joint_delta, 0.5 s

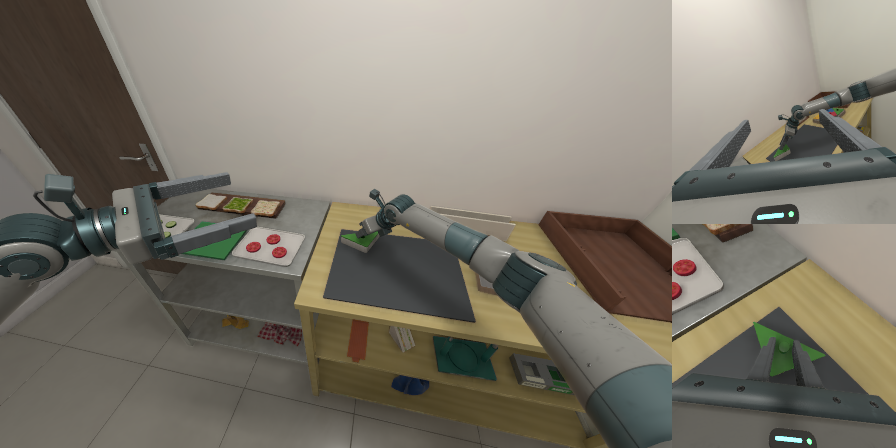R joints 68 17 -74 63 -120 50 11, 864 -40 67, 51 34 -79, 56 -83 0, 31. L joints 12 63 8 142 -95 37 -4, 505 220 431, 63 -77 -7, -77 -62 -13, 128. Torso joints 790. Camera 142 9 668, 79 6 -61, 8 -100 0

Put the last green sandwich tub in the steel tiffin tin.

R515510503525500524518469 L499500501500500500500500
